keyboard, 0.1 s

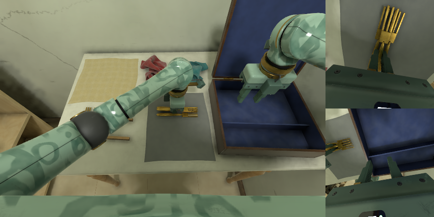R 268 396 285, 0 100 0, 100 0 -1, 40. L 47 543 336, -1 100 1, 3 1 -100, 9. Base. Head 0 58. Camera 565, 0 85 53, 100 0 0

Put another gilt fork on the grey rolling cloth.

L> f1 z11
